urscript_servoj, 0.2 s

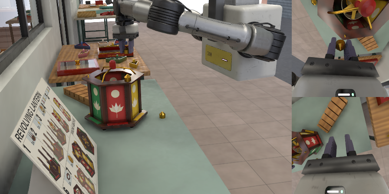R joints 145 76 -123 132 -97 89 73, 417 -382 321, 49 -19 -85, -36 -93 0, 27. L joints 108 0 -90 87 -72 91 146, 443 -118 277, -1 0 -100, 85 -52 -1, 25. Torso joints 226. Base. Camera 768 1149 548, -28 -90 -35, -95 31 -3
servoj([2.5386, 1.3251, -2.1387, 2.3013, -1.6904, 1.5573, 1.2742]) # right
rq_move(182) # right
servoj([1.8779, 0.0061, -1.5751, 1.5233, -1.2550, 1.5839, 2.5418]) # left
rq_move(186) # left
set_torso([0.226])
set_base([0.000, 0.000, 0.0000])

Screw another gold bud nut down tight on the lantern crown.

servoj([2.5384, 1.3249, -2.1383, 2.3018, -1.6891, 1.5559, 1.2751]) # right
servoj([1.8647, -0.0591, -1.6023, 1.4333, -1.2646, 1.5640, 2.6233]) # left
rq_move(198) # left
set_base([0.000, 0.000, -0.0001])
